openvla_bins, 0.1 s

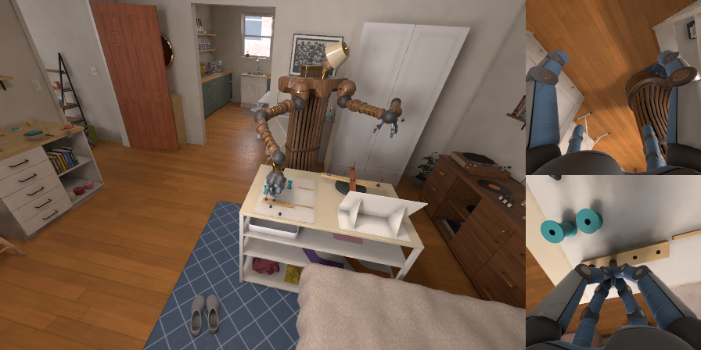R 81 131 1503, -6 85 53, 31 52 -80, 2, tips 0 -12 178, 11 0 178, 0 10 178, -11 0 178. L 1200 -424 2151, -6 85 53, 6 53 -84, 195, tips 0 110 179, 110 0 179, 0 -110 179, -110 0 179. Base. Camera 1790, 6 -85 -53

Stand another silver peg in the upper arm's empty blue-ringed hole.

128 122 124 128 128 128 0 128 128 128 128 128 128 128 128 128 128 128 128 128 128 128 128 128 128 255 128 128 128 128 128 128 128 128 128 128 128 128 128 128 128
